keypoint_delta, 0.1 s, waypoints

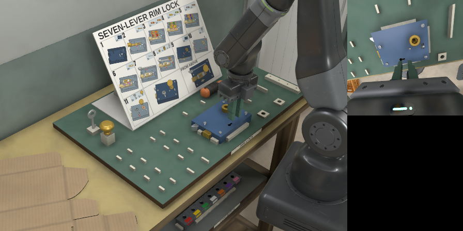R 191 791 1043, 0 100 -1, 77 0 64, 14. Base. Camera 1694, 1 61 79, 100 -2 0

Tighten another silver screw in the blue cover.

R520500522528501488473501513 B500500500
